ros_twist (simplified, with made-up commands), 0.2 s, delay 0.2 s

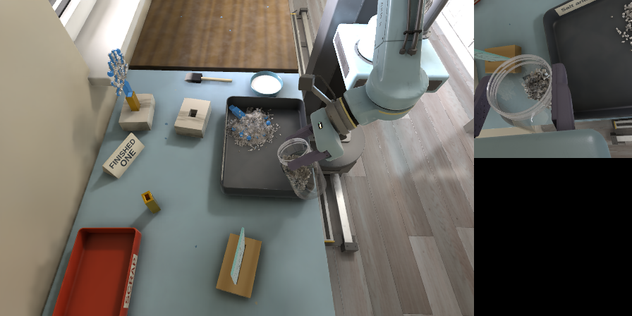R 564 -384 178, 12 -75 -65, -96 7 -25, 61. Base. Camera 865 -498 614, -51 0 -86, -2 100 1

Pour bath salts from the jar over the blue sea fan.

twist: {linear: {x: 0.208, y: -0.006, z: -0.021}, angular: {x: -0.84, y: 0.27, z: 0.63}}
gripper: {position: 0.052}
cmd_vel: {linear: {x: 0.000, y: 0.000}, angular: {z: 0.00}}
